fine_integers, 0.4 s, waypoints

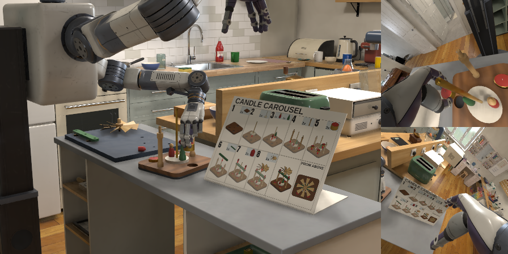R 409 -394 506, 0 0 -100, 100 0 0, 96, tips 15 -12 123, 21 106 124, 4 106 125, -13 107 122, -28 104 102. L 487 -56 106, 0 -6 -100, 79 61 -4, 31, tips 16 -23 124, 24 -69 125, 6 -69 125, -10 -43 56, -22 -42 51. Base. Camera -543 -1424 563, 59 78 -23, 80 -60 0
40934,-39443,50575,22208,22205,-25,9600,1494,-1202,12307,2112,10563,12425,394,10632,12533,-1255,10667,12163,-2815,10435,10223,48715,-5618,10648,13721,27994,-836,3057,1564,-2343,12418,2405,-6901,12515,614,-6899,12535,-1015,-4327,5576,-2178,-4156,5059,0,0,0

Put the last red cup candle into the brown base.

40900,-39480,50584,22216,22211,4,9600,1492,-1200,12307,2112,10562,12425,393,10631,12533,-1256,10666,12164,-2816,10434,10224,50361,-5662,5909,14698,27896,-508,1579,1692,-4050,12013,2297,-6137,12339,599,-6028,12236,-1028,-4355,5556,-2138,-4156,5058,0,7,0
